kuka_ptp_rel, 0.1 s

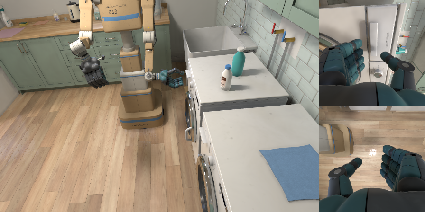R joints 46 8 64 27 -104 15, 629 -122 949, -1 28 -96, 100 0 -1, 60, tips 0 -44 181, 43 41 184, 14 41 184, -14 41 184, -43 41 184. L joints 20 -3 27 -81 -91 -46, 391 446 755, 0 99 -13, 1 13 99, 53, tips 0 41 180, 43 -38 184, 14 -38 184, -14 -38 184, -43 -38 184. Torso joints 618. Camera 1801 325 1683, -75 -5 -66, 2 100 -10

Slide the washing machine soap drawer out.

R: PTP_REL {A1 -0.03, A2 0.00, A3 0.08, A4 0.00, A5 -0.03, A6 0.02}
R: GRIP(60.5)
L: PTP_REL {A1 -1.70, A2 0.70, A3 2.91, A4 -0.37, A5 1.18, A6 -1.10}
L: GRIP(43.6)
